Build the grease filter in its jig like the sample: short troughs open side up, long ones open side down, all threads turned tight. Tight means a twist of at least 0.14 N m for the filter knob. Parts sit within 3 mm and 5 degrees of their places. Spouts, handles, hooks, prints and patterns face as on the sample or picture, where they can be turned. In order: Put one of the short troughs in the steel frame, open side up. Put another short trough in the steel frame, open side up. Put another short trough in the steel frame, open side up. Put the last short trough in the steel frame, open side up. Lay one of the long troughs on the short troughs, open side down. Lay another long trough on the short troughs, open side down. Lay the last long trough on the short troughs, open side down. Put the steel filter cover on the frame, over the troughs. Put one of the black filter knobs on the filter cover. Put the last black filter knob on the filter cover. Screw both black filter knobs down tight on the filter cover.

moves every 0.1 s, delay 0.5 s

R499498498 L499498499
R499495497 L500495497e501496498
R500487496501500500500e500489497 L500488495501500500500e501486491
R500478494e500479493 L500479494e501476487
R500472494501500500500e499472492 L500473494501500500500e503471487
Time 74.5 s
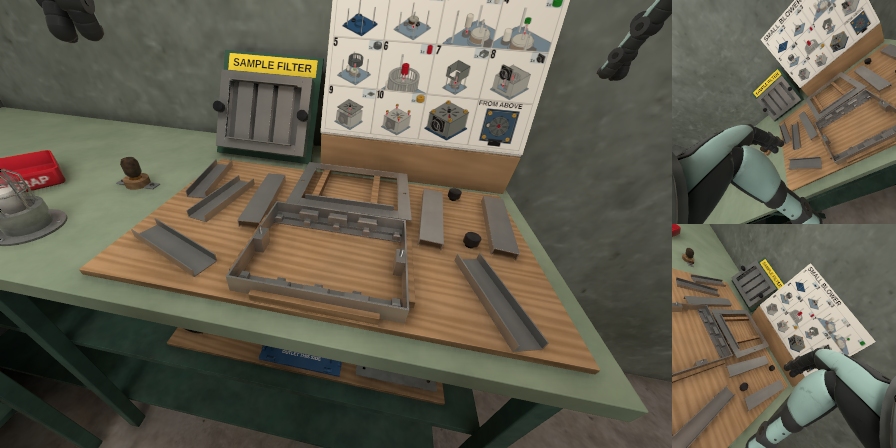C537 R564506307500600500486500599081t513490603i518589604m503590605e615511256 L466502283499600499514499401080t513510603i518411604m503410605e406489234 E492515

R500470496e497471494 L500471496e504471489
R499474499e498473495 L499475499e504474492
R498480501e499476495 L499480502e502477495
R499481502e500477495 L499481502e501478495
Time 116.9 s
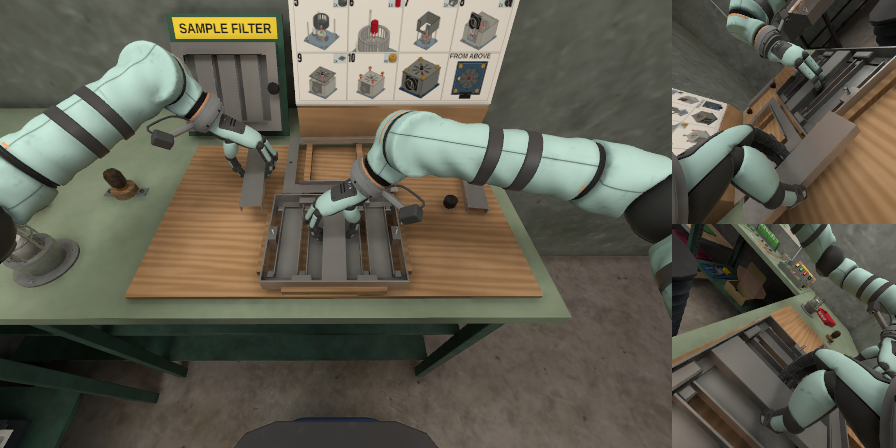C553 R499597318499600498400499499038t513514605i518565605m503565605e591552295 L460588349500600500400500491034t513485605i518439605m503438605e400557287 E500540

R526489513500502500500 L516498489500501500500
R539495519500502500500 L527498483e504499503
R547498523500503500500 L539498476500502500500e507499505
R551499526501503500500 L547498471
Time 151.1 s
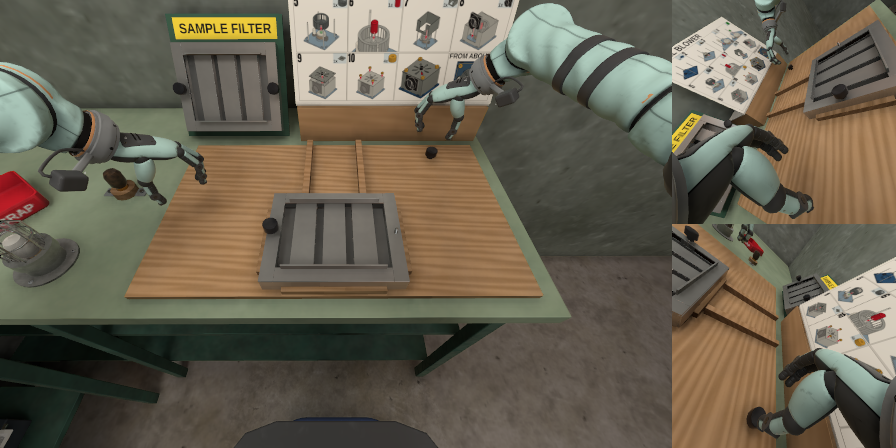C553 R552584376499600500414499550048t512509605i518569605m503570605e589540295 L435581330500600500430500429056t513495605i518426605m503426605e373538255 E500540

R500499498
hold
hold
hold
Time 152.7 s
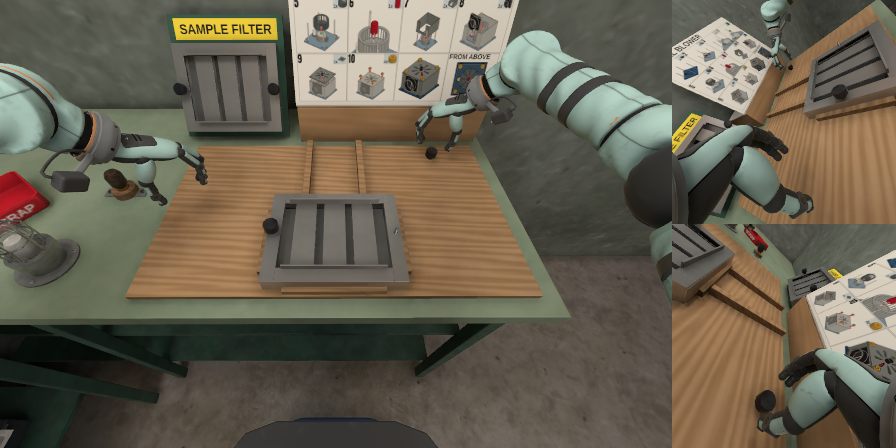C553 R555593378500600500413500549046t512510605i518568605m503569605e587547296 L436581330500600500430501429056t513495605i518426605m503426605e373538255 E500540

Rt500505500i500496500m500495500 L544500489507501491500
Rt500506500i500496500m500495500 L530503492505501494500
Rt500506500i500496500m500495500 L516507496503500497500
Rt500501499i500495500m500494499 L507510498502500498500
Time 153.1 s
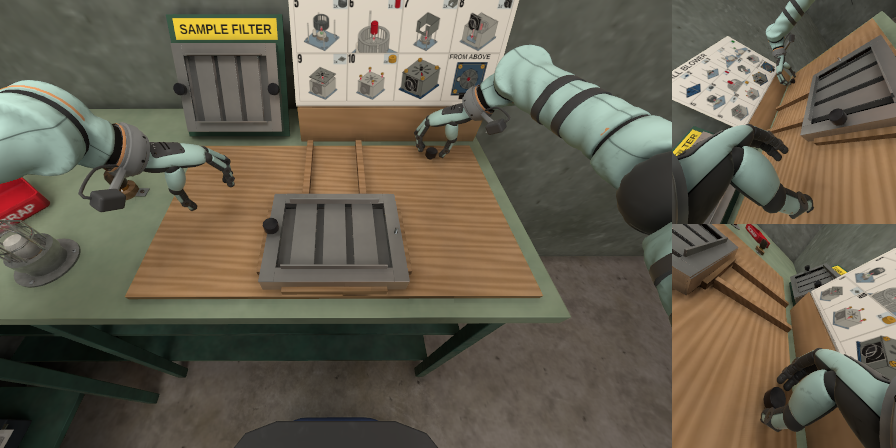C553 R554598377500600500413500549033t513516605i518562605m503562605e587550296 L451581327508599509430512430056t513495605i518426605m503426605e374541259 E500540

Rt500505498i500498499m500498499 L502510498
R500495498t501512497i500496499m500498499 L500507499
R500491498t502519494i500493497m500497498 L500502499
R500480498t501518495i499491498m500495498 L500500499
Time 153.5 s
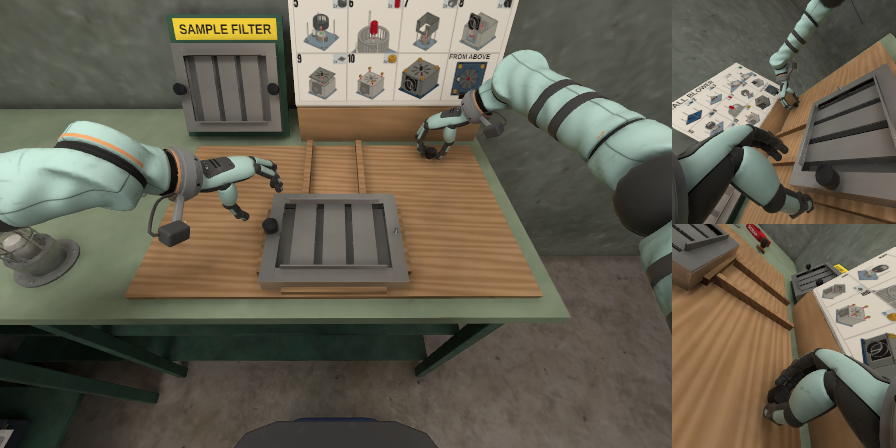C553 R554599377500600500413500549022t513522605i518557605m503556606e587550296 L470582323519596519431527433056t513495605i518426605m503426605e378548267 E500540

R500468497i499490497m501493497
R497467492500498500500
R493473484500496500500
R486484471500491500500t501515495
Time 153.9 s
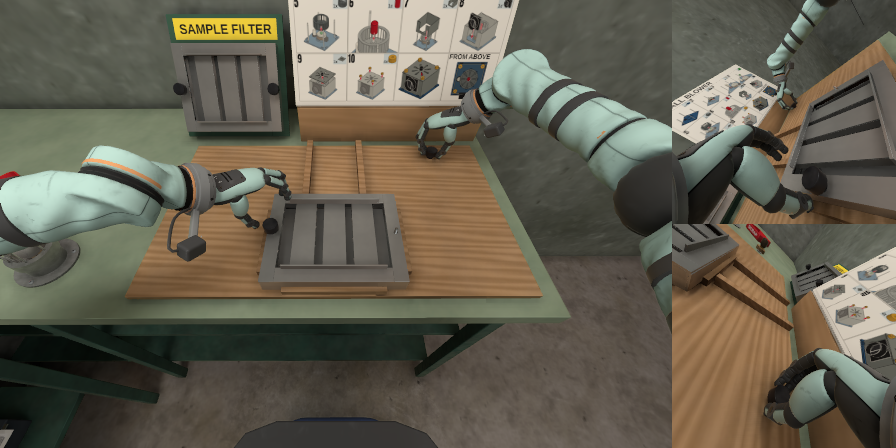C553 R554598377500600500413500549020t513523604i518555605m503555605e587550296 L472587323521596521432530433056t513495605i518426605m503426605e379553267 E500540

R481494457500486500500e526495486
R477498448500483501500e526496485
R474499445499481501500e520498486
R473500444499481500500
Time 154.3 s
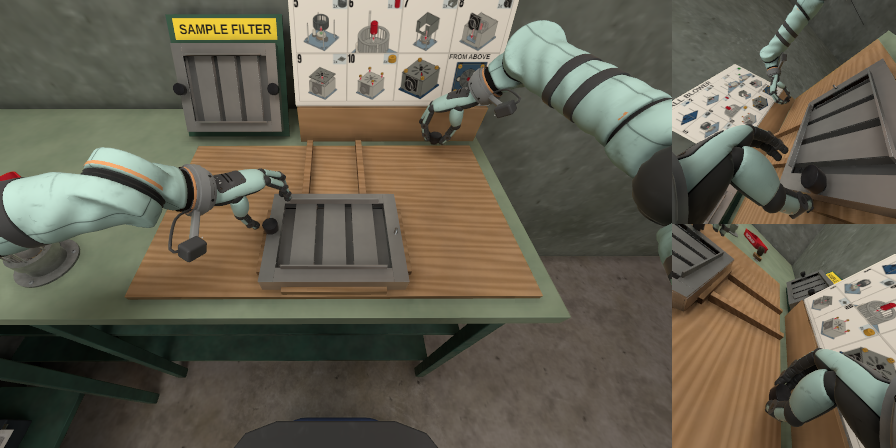C553 R554588376500600500412500548017t513525604i518555605m504555605e589545296 L472587323521596521432530433056t513495605i518426605m503426605e379553267 E500540

R473500443499481500500
R473500443499481501500
R474500445499481501500
R477499452499483500500
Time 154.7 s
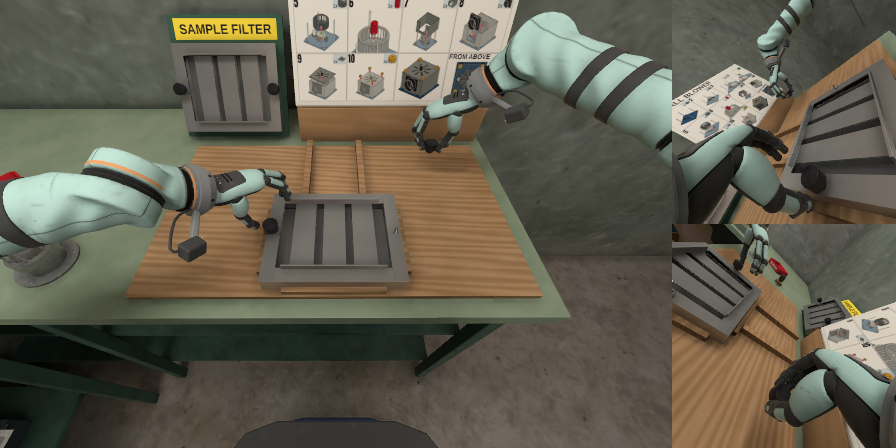C553 R546584360500600501405500531017t513525604i518555605m504555605e601541289 L472587323521596521432530433056t513495605i518426605m503426605e379553267 E500540

R481500461499487500500
R488503475499492501500e498501502
R494506488499496501500
R498506496499498500500
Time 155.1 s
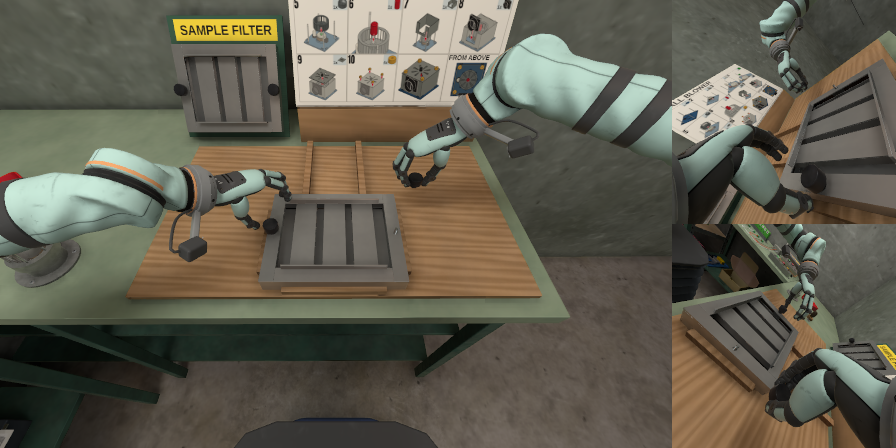C553 R534584335500600501400500503017t513525604i518555605m504555605e608541284 L472587324521596521432530433056t513495605i518426605m503426605e379553268 E500540

R500504499
hold
hold
hold
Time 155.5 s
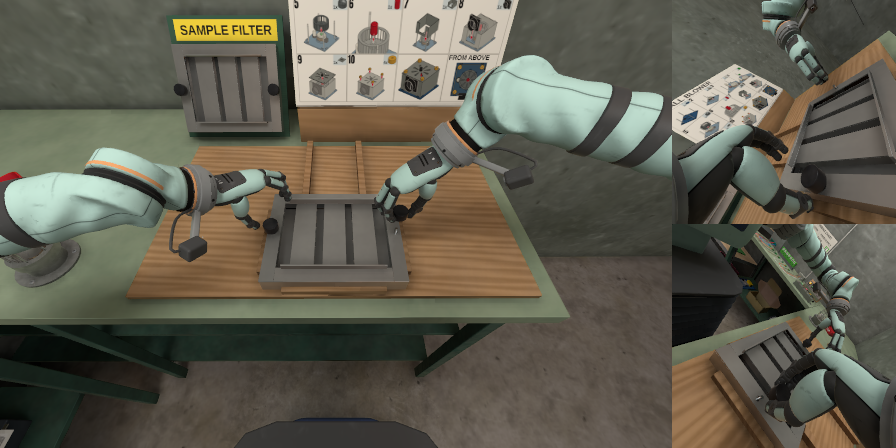C553 R526585319500600501401500484017t513525604i518555605m504555605e608541283 L472587324521596521432530433056t513495605i518426605m503426605e379553268 E500540

hold
R500499499
R500499500
hold
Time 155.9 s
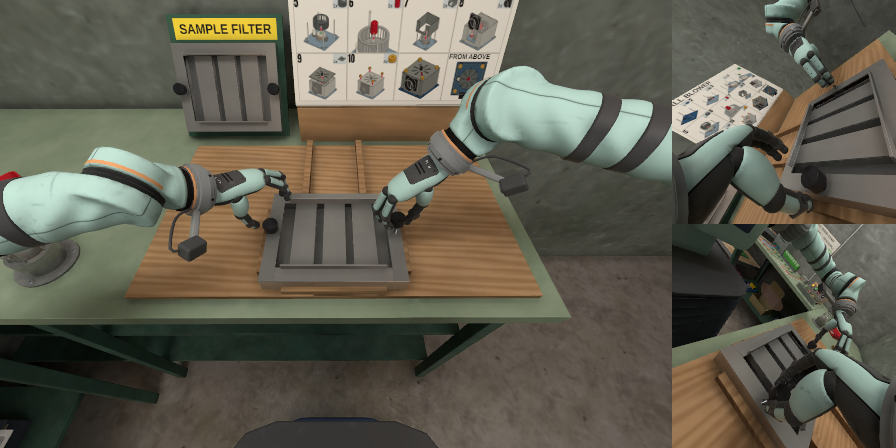C553 R525587318500600500402500482017t513525604i518555605m504555605e608542284 L472587323521596521432530433056t513495605i518426605m503426605e379553268 E500540

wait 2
R501499499
R501500499500500501500
R501502498
R502502498500500501500
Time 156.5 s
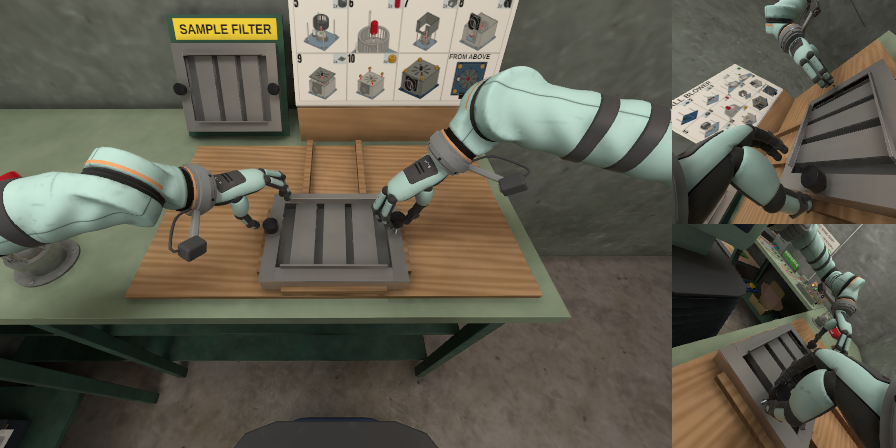C553 R525587318500600500402500482017t513525604i518555605m504555605e608542284 L472587323521596521432530433056t513495605i518426605m503426605e379553268 E500540

R501501499
R500500499
R500500499
R500500499
R501501499
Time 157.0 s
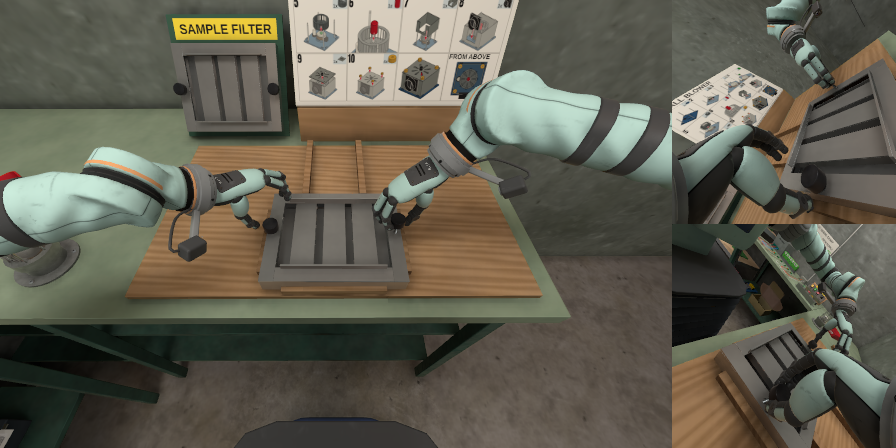C553 R526588318499600500402499482017t513525604i518555605m504555605e608543283 L472587323521596521432530433056t513495605i518426605m503426605e379553268 E500540

R501502498
R500502499
R500501499
hold
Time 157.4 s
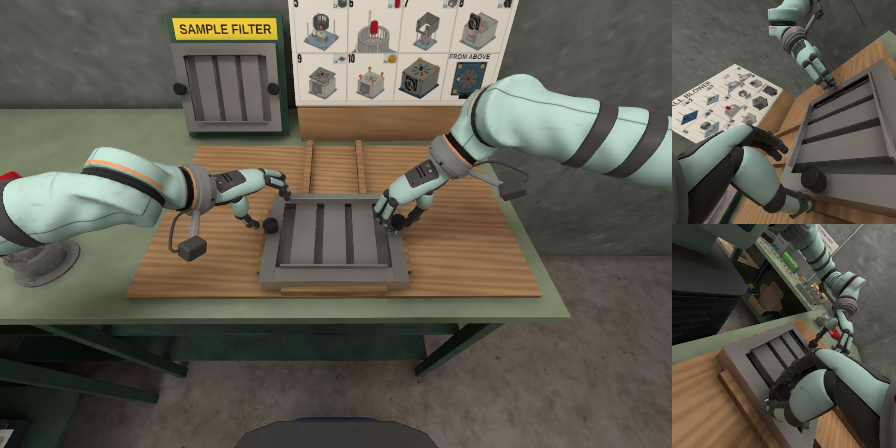C553 R526589318499600500402499482017t513525604i518555605m504555605e609543283 L472587323521596521432530433056t513495605i518426605m503426605e379553268 E500540

hold
hold
R500500499501500501500t500515496m500493498
R500502499
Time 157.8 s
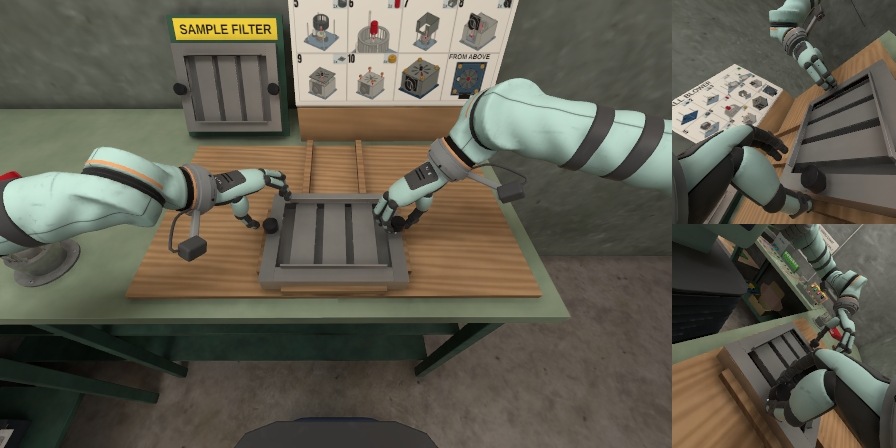C553 R526590318499600500402499482017t513525604i518554605m504555605e609544283 L472587324521596521432529433056t513495605i518426605m503426605e379553268 E500540

R500501499500503500500
R500500500500508500500
R500500500500518500500
R500500499500529500500
R499500499500537500500
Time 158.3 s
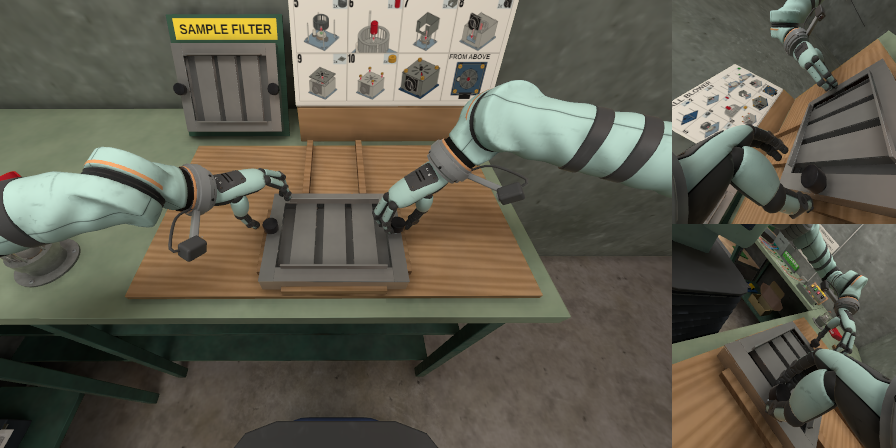C553 R526591318498600500402498482017t513525604i518554605m504555605e609544283 L472587323521596521432530433056t513495605i518426605m503426605e379553268 E500540

R499500499500542500500
R499500499500540500500
R499500499500533501500
R499500499500522501500
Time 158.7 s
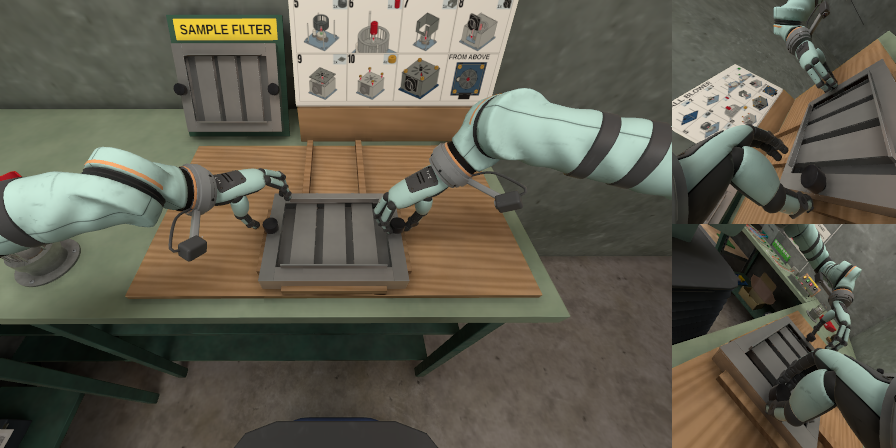C553 R526591318498600501400498496017t513525605i518554605m504555605e611543282 L472587324521596521432530433056t513495605i518426605m503426605e379553268 E500540

R500499500501512500500
R500499500501505500500
hold
hold
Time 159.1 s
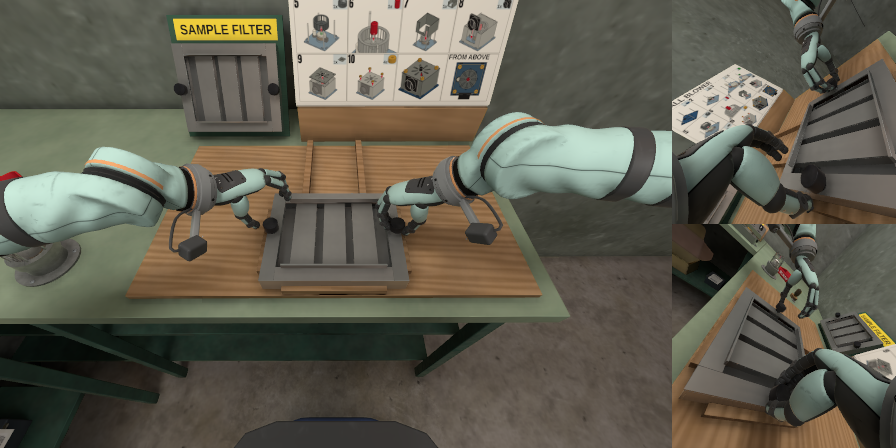C553 R525591318499600501415499553017t513525605i518554605m504555605e613537278 L472587324521596521432530433056t513495605i518426605m503426605e379553268 E500540

Rt501512496i500494498m500496498
R500499499t500504499i500498499m500498499
Rt500499500i500501500m500501500
Rt500499500i500501500m500501500
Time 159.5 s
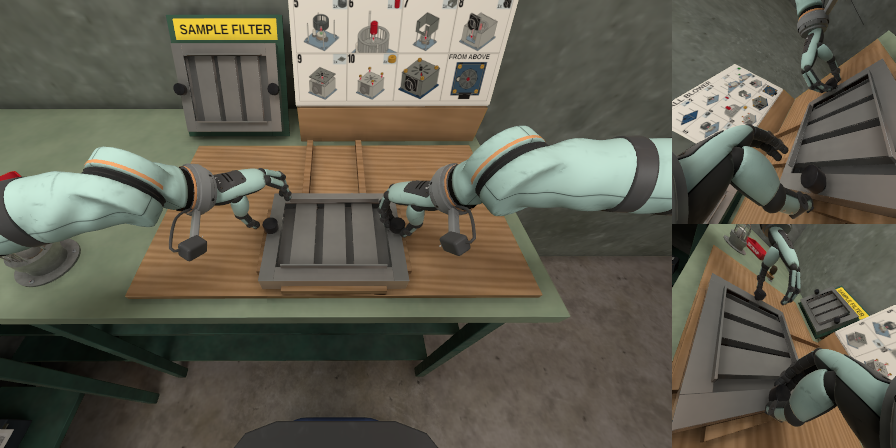C553 R525591318499600502429497570017t512524605i518553605m504555605e613536279 L472587324521596521432530433056t513495605i518426605m503426605e379553268 E500540

R500498499t500498500i500502500m500502500
Rt500498500i500503500m500503500
R501497501502500502500t500494500i500506500m500506500
R501496503504500504500t500489500i500511501m500510500
R501495505505499505500t500485499i500516500m500514500
R502495506506499507500m500512500
R502495506507499508500t500493500i500507500
R502495506507499507500
R501495505506500507500
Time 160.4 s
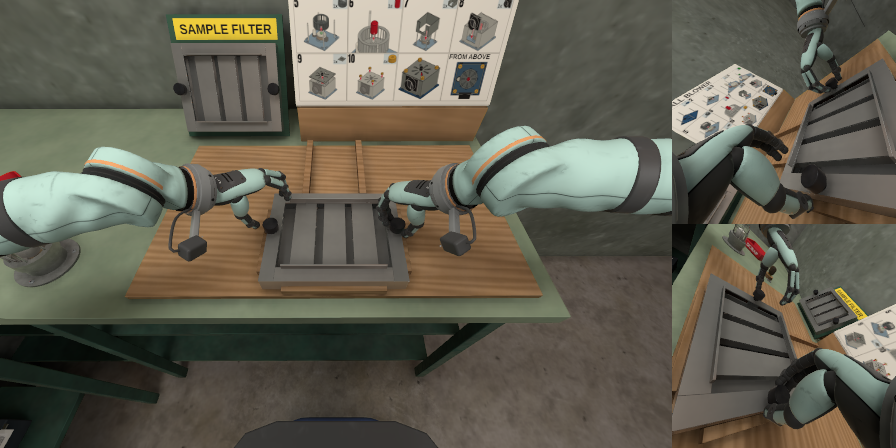C553 R525591318498600503429496570026t512520605i518558605m503559605e613536278 L472587324521596521432530433056t513495605i518426605m503426605e379553268 E500540

R501495505506500506500
R500496503504500504500
hold
hold
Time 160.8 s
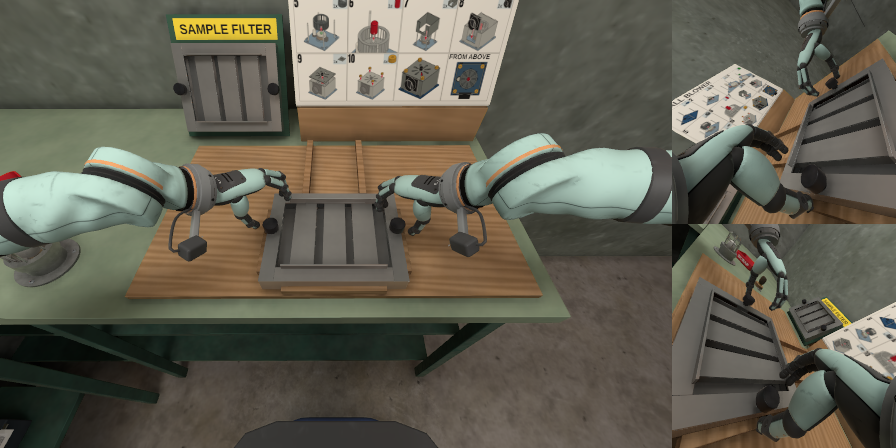C553 R526589321488598512429483568054t512506604i518573605m503573605e617539275 L472587324521596521432530433056t513495605i518426605m503426605e379553268 E500540

R499498495501499501500 L502500504
R496498491 L505500509499500500500
R491499490 L510499509
R485499491 L515499508
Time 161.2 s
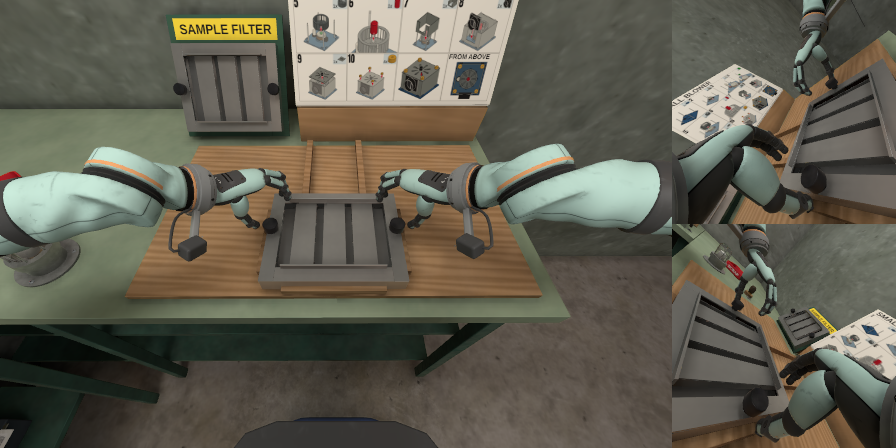C553 R526587324479596520431471566056t512505605i518573605m503574605e619541272 L472587324521596521432529433056t513495605i518426605m503426605e379553268 E500540

R480499497 L519499502
R477499505t502503500 L521498493
R485499515t501506500e485502516 L514499483e506502506
R497499521t499506500 L503499476t504502500
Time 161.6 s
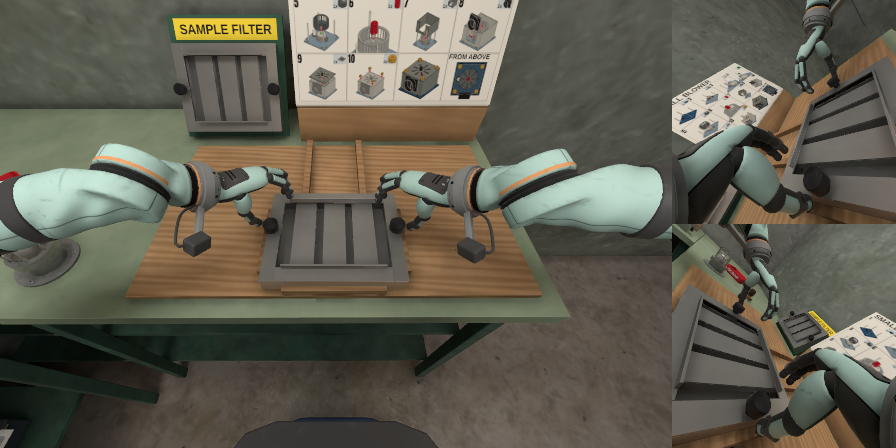C553 R525587323478595520431470565056t512505605i518573605m503574605e619542272 L473588326521596520432529433056t513495605i518426605m503426605e381554270 E500540

R511498517t497504500 L490499479t504506500
R520498508t496502500 L481500488t501507500
R520499494t496498500 L480499502t499506499
R516500483t498496500 L484499514t497505499
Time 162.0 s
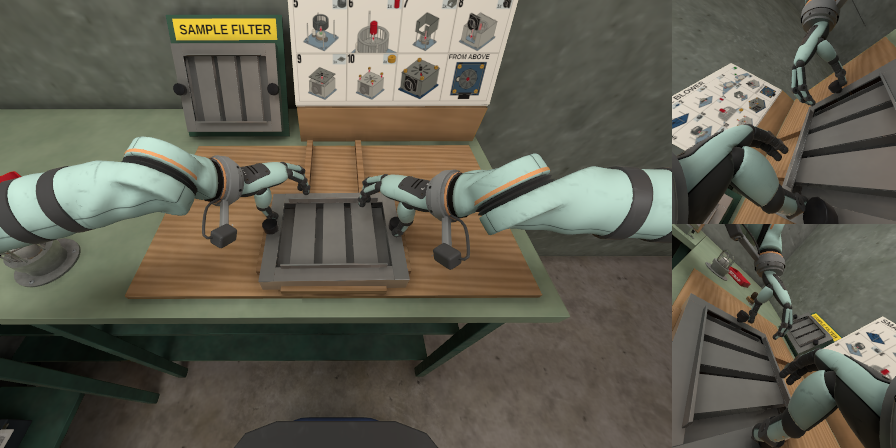C553 R517587322478595520431470566060t514501604i518573605m503574605e614545278 L481588327521596520432529433054t509493604i518426605m503426605e386557276 E500540

R503499479t500495500 L497499520t496502500
R490499481t503495500 L510499519t496498500
R480500491t505498500 L519499509t498496500
R477500503t507501501 L521499496t501494500
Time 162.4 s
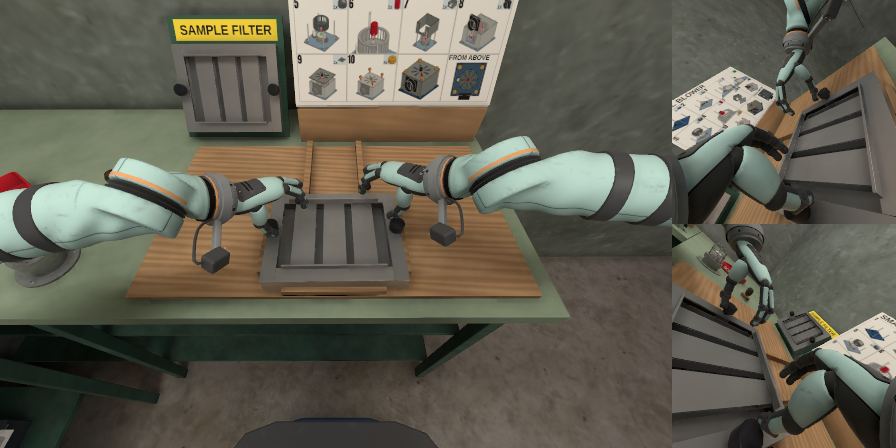C553 R520587329478595520431470566051t513510605i518573605m503574605e614543278 L478588320521596520432529433054t517493605i518426605m503426605e382555271 E500540

R485499515t503504501 L514499484t504495501
R496499521t500505500 L504498476t507499501
R510498516t497504500 L491498478t507504501
R520498508t496502500 L481499487t504508500
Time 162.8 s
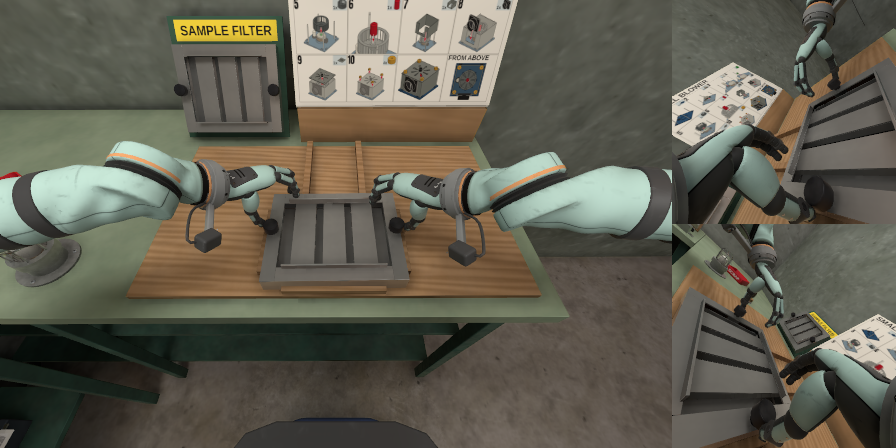C553 R522587322478595521431470565058t507502604i518573605m503574605e617543274 L476588327521596520432529433062t510501604i518426605m503426605e383554273 E500540

R521499495t495498500 L480499502t500508500
R516499484t497495500 L485500514t497507500
R503499479t499494500 L497500520t495503500
R490499481t501494500 L509499519t495498500
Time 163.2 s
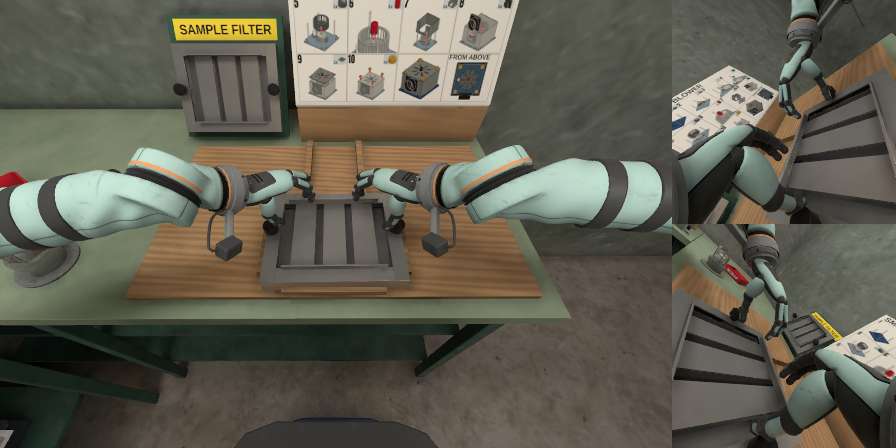C553 R516588326478596520431470566056t517505605i518573605m503574605e612545280 L482588322521596520432529433049t511488604i518426605m503426605e386556275 E500540

R480499491t504497500e487504515 L518499509t497494500
R477500503t506501500 L522499496t501493501
R485500514t504505500 L515499484t505494501
R496499521t500506500 L504498476t508498501
